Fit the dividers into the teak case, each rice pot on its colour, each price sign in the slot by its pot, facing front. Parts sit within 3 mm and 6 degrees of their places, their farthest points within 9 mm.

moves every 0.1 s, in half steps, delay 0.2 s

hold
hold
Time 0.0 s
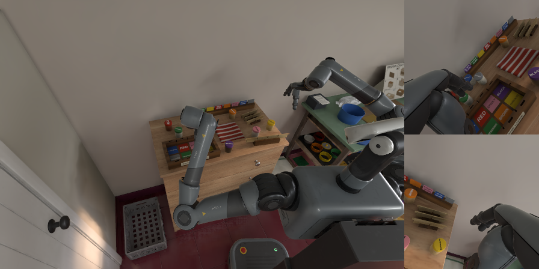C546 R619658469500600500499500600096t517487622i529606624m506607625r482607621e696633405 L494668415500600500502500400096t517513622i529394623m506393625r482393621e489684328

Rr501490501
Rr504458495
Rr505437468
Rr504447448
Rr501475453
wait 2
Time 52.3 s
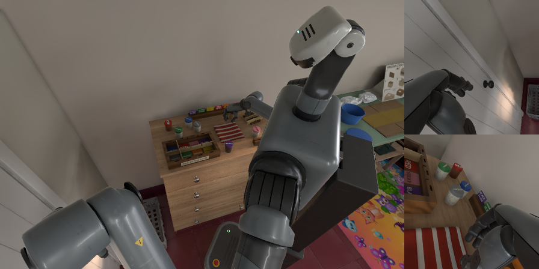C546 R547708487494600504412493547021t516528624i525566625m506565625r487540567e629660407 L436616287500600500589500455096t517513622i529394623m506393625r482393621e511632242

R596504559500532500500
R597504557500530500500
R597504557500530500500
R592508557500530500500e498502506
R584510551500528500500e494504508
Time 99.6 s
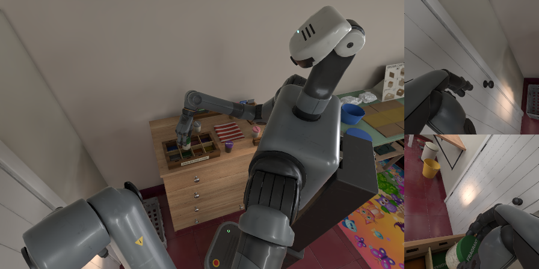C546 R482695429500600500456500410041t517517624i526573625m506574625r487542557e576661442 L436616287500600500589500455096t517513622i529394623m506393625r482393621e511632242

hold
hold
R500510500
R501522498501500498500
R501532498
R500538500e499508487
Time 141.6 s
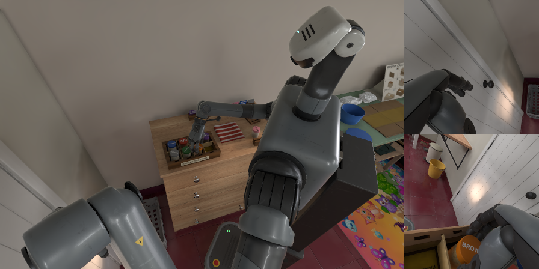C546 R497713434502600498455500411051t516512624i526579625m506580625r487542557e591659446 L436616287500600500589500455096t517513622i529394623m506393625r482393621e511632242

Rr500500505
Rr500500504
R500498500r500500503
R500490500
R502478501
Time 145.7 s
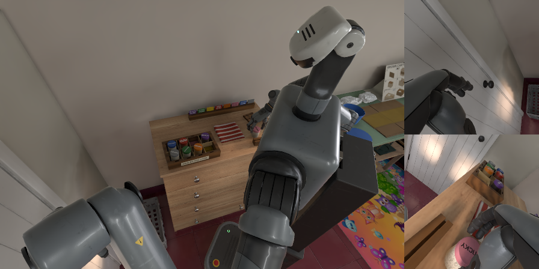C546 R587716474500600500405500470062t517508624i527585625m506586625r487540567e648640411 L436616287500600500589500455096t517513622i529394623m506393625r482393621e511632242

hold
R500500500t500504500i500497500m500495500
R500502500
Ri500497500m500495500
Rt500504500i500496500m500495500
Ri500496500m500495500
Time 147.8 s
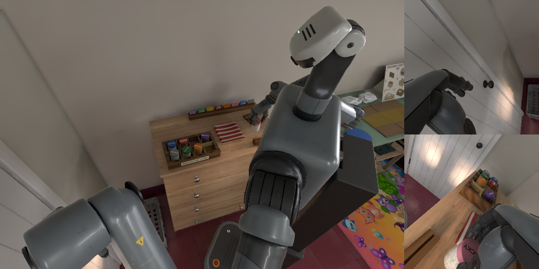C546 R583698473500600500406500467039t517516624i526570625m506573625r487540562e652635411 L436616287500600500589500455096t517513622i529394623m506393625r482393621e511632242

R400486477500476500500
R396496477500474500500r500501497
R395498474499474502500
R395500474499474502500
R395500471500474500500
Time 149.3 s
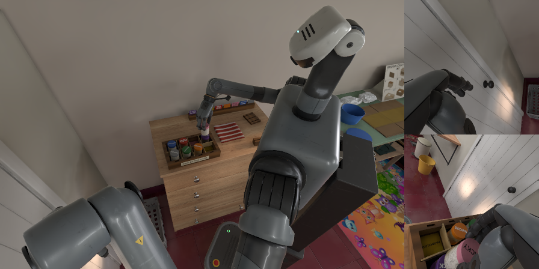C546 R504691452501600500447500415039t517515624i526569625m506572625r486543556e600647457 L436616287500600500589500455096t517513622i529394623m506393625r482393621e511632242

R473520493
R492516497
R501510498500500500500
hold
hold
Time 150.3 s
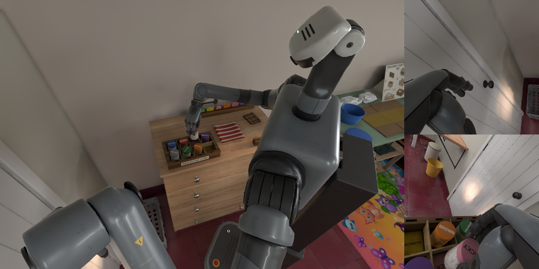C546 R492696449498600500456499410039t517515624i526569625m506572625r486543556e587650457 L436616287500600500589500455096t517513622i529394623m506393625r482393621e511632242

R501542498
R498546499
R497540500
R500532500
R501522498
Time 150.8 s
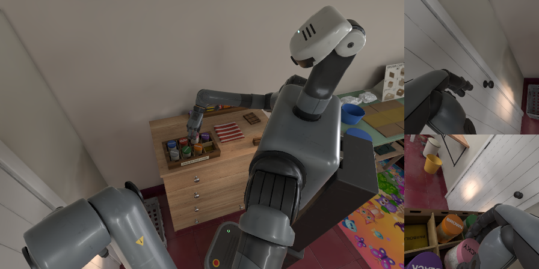C546 R493706449494600501456498410039t517515624i526569625m506572625r486543556e589652454 L436616287500600500589500455096t517513622i529394623m506393625r482393621e511632242

R501514498
R500508500
R500504500
R500502500
hold
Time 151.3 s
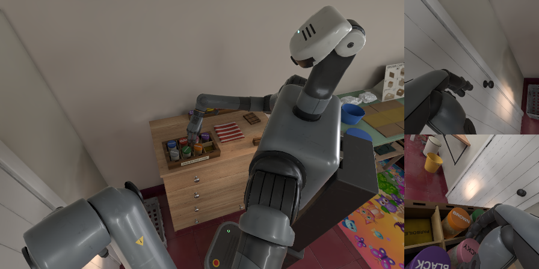C546 R493712449494600501456498410039t517515624i526569625m506572625r486543556e588654453 L436616287500600500589500455096t517513622i529394623m506393625r482393621e511632242

hold
Rt501507499i500497499m500496499
Rt500499500i500499500m500499500
Ri500501500m500501500
Rt500499500i500502500m500502500
Rt500499500i500503500m500503500
Rt500498500i500503500m500503500
Rt500493500i501512500m500509500r500498504
Rt500494500r500499505
Rt500498500r500499505
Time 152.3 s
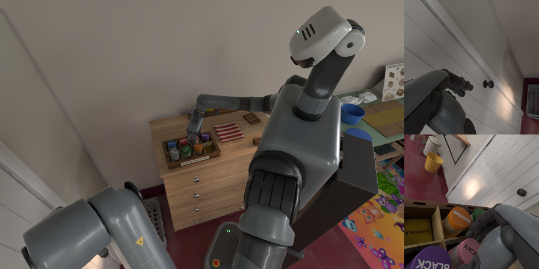C546 R493712449494600501456498410046t517512624i526573625m506576625r486543556e588654453 L436616287500600500589500455096t517513622i529394623m506393625r482393621e511632242

Rt500502500r500499506
hold
Rr500499504
R500494500
R500486500
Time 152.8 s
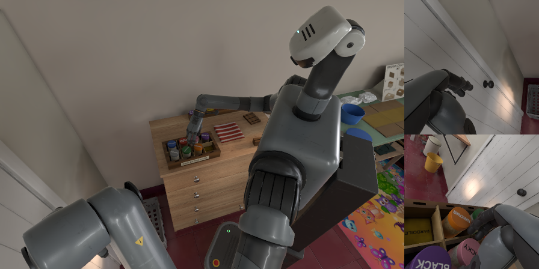C546 R493712449494600501456498410058t517509624i527583625m506583625r487541564e588654453 L436616287500600500589500455096t517513622i529394623m506393625r482393621e511632242

R502472501r500500501
R508460503
R524458508500504500500
R549466518500510500500
R573476525500514500500
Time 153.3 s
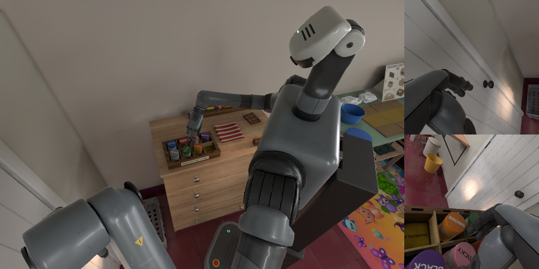C546 R494705449494600501456498410057t517510624i527583625m506583625r487541567e590652454 L436616287500600500589500455096t517513622i529394623m506393625r482393621e511632242

R591488531498518499500
R600498535498520499500
R604504538500520497500
R602504536500518497500
R600504535500518497500
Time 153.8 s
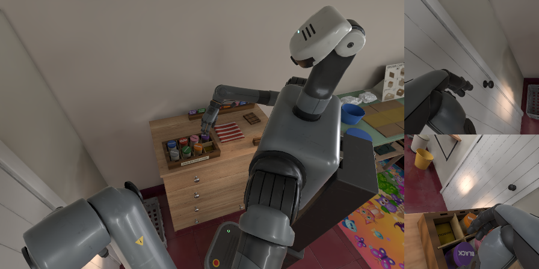C546 R516701457495600502442498418057t517510624i527583625m506583625r487541567e611647453 L436616287500600500589500455096t517513622i529394623m506393625r482393621e511632242

R600504535500520497500
R602504536500520497500e569478451
R602504536498518499500
R602504536498518499500
R602504536500520497500
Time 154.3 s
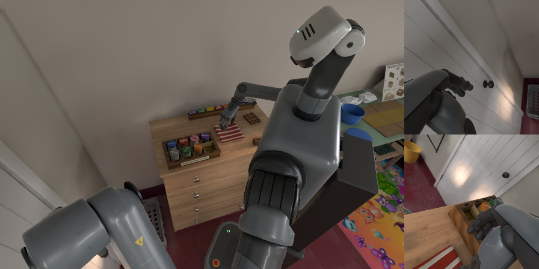C546 R543702467496600502429499430057t517510624i527583625m506583625r487541567e633639443 L436616287500600500589500455096t517513622i529394623m506393625r482393621e511632242

R602504536500520497500
R602504536500520497500
R602504536500518497500
R600504535500518497500
R600504535497520498500
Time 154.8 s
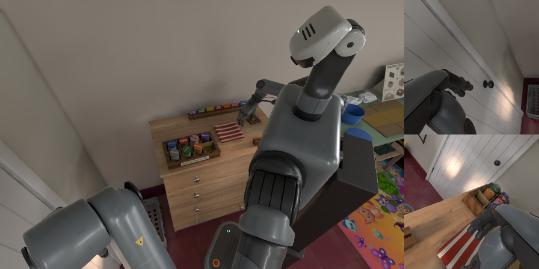C546 R571703476498600502417499444057t517510624i527583625m506583625r487541567e646634430 L436616287500600500589500455096t517513622i529394623m506393625r482393621e511632242

R600504535498520499500
R602504536498518499500
R597506536500518497500
R591508534500518497500
R579512527500516497500
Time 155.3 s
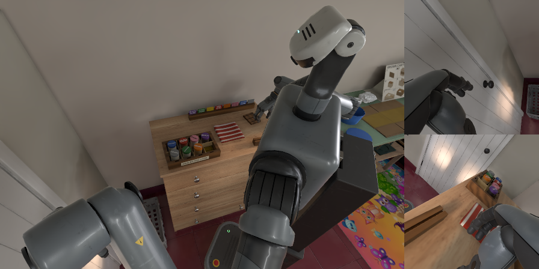C546 R595704485499600501409499458057t517510624i527583625m506583625r487541567e651631421 L436616287500600500589500455096t517513622i529394623m506393625r482393621e511632242

R561518522498512499500
R539520514
R517520507501502498500
R503514502
hold
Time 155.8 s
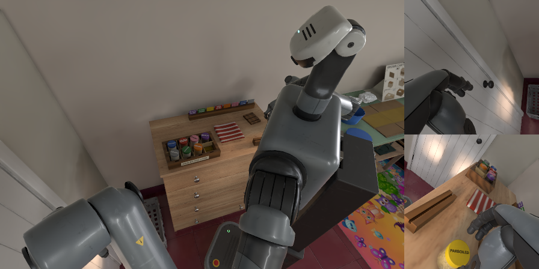C546 R615708492499600500405499469057t517510624i527583625m506583625r487541567e651632421 L436616287500600500589500455096t517513622i529394623m506393625r482393621e511632242

hold
hold
hold
R496510492t500497500i500503500m500503500e502498497
R491518486e502500494
R493526490
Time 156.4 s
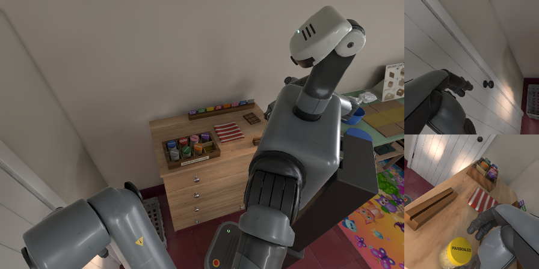C546 R615709492500600500405500470057t517510624i527583625m506583625r487541567e650632421 L436616287500600500589500455096t517513622i529394623m506393625r482393621e511632242

R496528495t500499500
R498524499
R500518500
hold
hold
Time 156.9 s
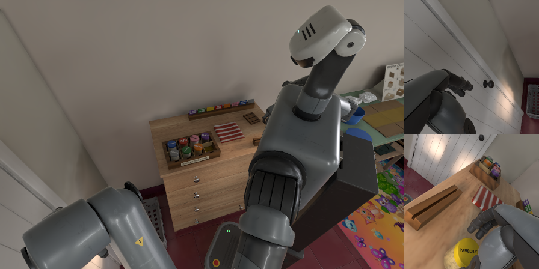C546 R613715490500600500405500470063t517507624i527586625m506586625r487541567e649634421 L436616287500600500589500455096t517513622i529394623m506393625r482393621e511632242

hold
hold
R500502500t500503500i500498500m500497500
R500504500t500505500i500496500m500495500
hold
Rt500504500i500496500m500495500
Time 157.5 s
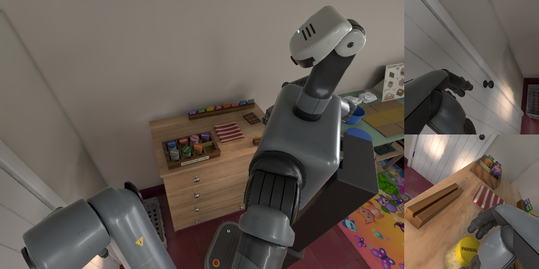C546 R613717490500600500405500470060t517508624i527585625m506585625r487541567e649635421 L436616287500600500589500455096t517513622i529394623m506393625r482393621e511632242

Rt500504500i500496500m500494500
Rt500504500i500495500m500494500
Rt500504500i500495500m500494500
Rt500504500i499495500m500494500
Rt500499500i499494500m500497500
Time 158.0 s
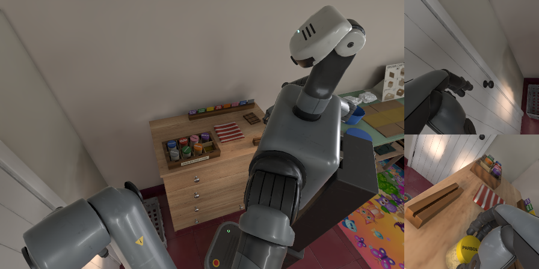C546 R613717490500600500405500470048t517514624i526579625m506577625r487541567e649635421 L436616287500600500589500455096t517513622i529394623m506393625r482393621e511632242

Ri499494500m500500499
R502498501i499494500
R502490501t500505499i500499499m500497499
R500478500t501511499i500498499m500494499r500500498
R497456498t501516498i500496499m500492499r500500497
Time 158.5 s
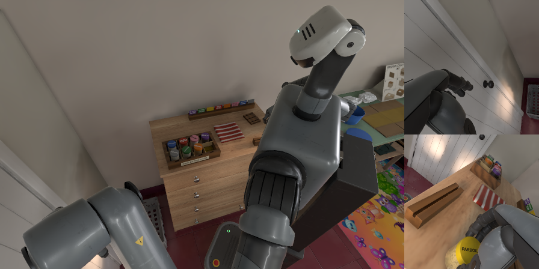C546 R613717490500600500405500470044t517513624i526572625m506574624r487541567e649635421 L436616287500600500589500455096t517513622i529394623m506393625r482393621e511632242

R492434497i500494499
R483414490500496500500t501514498i499493499m500492498r500500497e517478483
R470408483499492502500r500500497e506504475
R452420475499488502500e493526475
R433442466500486500500r500500497e484538481
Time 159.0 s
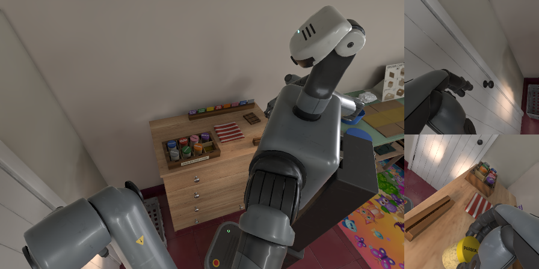C546 R611700489500600500405500468041t517516623i526572625m506573625r487541563e652630418 L436616287500600500589500455096t517513622i529394623m506393625r482393621e511632242

R416468459500482500500e484532491
R407488455498478499500e486520505
R402498451498476499500r500501497e488512516
R402500451499478502500
R402500451499478502500
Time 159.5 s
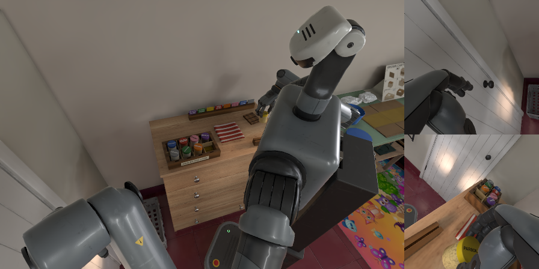C546 R590690478501600500412501453041t517516623i526572625m506573625r487541559e650637414 L436616287500600500589500455096t517513622i529394623m506393625r482393621e511632242

R400500450499478502500
R400500450500476500500r500501499
R402500451502476501500
R402500451500478503500
R400500450499478502500
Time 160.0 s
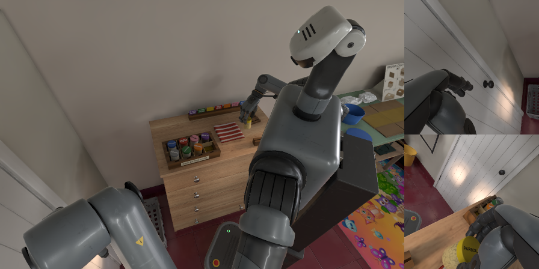C546 R566690466501600500423500437041t517516623i526572625m506573625r487542557e645640422 L436616287500600500589500455096t517513622i529394623m506393625r482393621e511632242

R403500450499478502500
R403498450499478502500
R402498451500478500500
R402500451500478500500
R406502452500478503500
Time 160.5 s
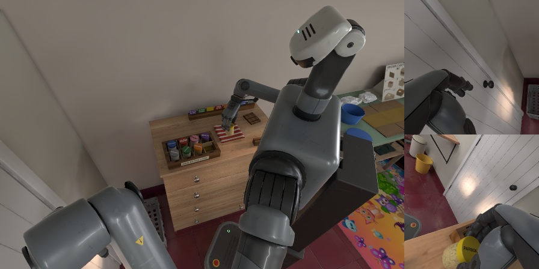C546 R540691453500600500438500422041t517516623i526572625m506573625r486543556e632646437 L436616287500600500589500455096t517513622i529394623m506393625r482393621e511632242

R416506456500480503500
R431512465499484502500
R450518474499488502500
R473520486
R492518494
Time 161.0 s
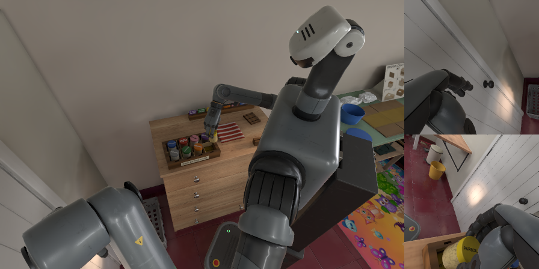C546 R517692441501600500453500412041t517516623i526572625m506573625r486543556e611651449 L436616287500600500589500455096t517513622i529394623m506393625r482393621e511632242

R501510498
hold
hold
hold
R501508498506500516500
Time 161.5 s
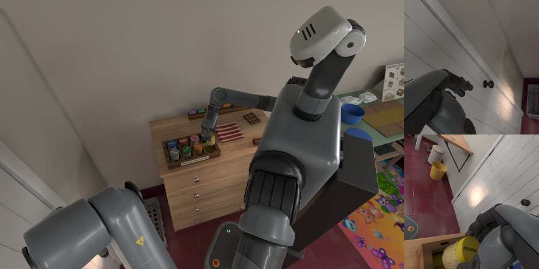C546 R513696439500600500456500410041t517516623i526572625m506573625r486543556e608653449 L436616287500600500589500455096t517513622i529394623m506393625r482393621e511632242

R502520497509500529500
R505530496506500522500
R504536498504500508500
R500542500502500501500e499512484
R497544500
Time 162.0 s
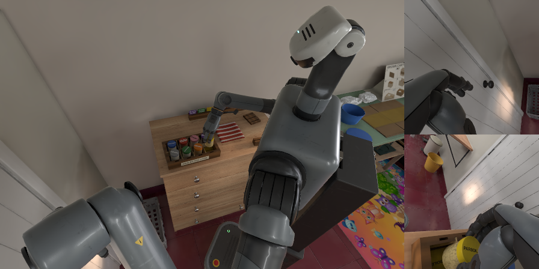C546 R513701439486599504456498410041t517516623i526572625m506573625r486543556e614653444 L436616287500600500589500455096t517513622i529394623m506393625r482393621e511632242

R497540500
R500532500
R503522500
R503514500
R500508500
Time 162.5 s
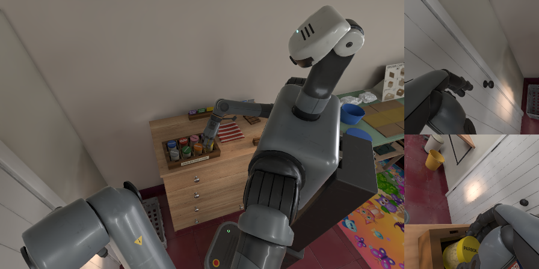C546 R513711439486599505456498410041t517516623i526572625m506573625r486543556e613656442 L436616287500600500589500455096t517513622i529394623m506393625r482393621e511632242

R498504499
R498502499
hold
hold
R503498500
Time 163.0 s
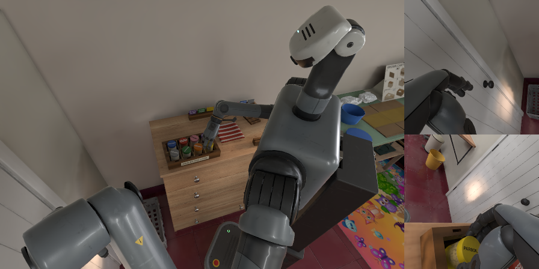C546 R513713439486599505456498410041t517515623i526572625m506573625r486543556e613656441 L436616287500600500589500455096t517513622i529394623m506393625r482393621e511632242

hold
hold
R499502502
Rt500514498m500491497
hold
hold
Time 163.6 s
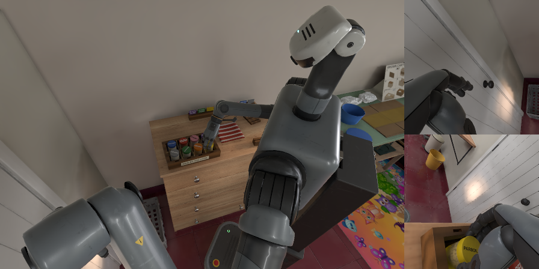C546 R513713439486599505456498410041t517515623i526572625m506573625r486543556e613656441 L436616287500600500589500455096t517513622i529394623m506393625r482393621e511632242

R500502500t500507500i500497500m500496499
Rt501500500i500501500m500500501
Rt500499500m500501500
Rt500499500i500502500m500502500
Rt500499500i500502500m500502500
Rt500498500i500503500m500503500
Rt500493500i501510500m500509500r500499504
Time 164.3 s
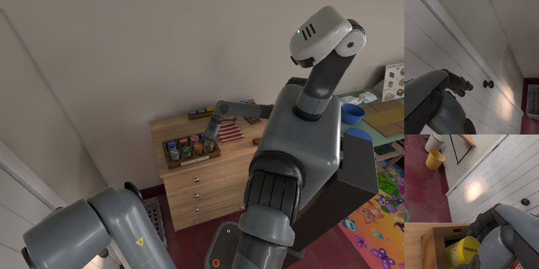C546 R513713439486599505456498410044t517513624i526573625m506574625r486543556e613656441 L436616287500600500589500455096t517513622i529394623m506393625r482393621e511632242

Rt500495500r500499505
Rt500498500r500500506
Rt500501500i500502500r500499506
Rt500502500r500499505
hold
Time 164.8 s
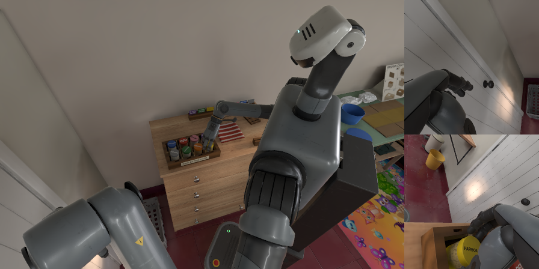C546 R513713439486599505456498410059t517508624i527584625m506583625r487542562e613656441 L436616287500600500589500455096t517513622i529394623m506393625r482393621e511632242

R500494500r500499502
R500484500
R502474501500502500500
R499464504500504500500
R497462510500510500500
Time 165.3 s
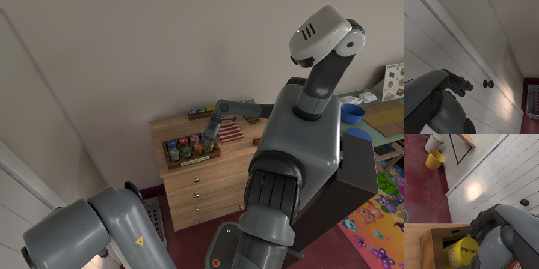C546 R513711439486599505456498410057t517510624i527584625m506584625r487540566e613656441 L436616287500600500589500455096t517513622i529394623m506393625r482393621e511632242

R495468521498518499500
R492478531498526499500
R490486537498532499500
R488490541498536499500
R488494543498538499500
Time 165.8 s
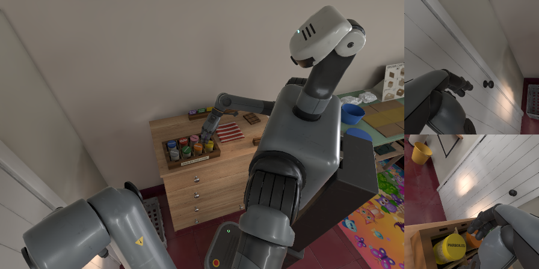C546 R512703444487599506442498418057t517510624i527584625m506584625r487540567e614655442 L436616287500600500589500455096t517513622i529394623m506393625r482393621e511632242

R490496542498538499500
R488496541498538499500e494514484
R487498542498538499500
R487500542497536500500
R488500543497536500500
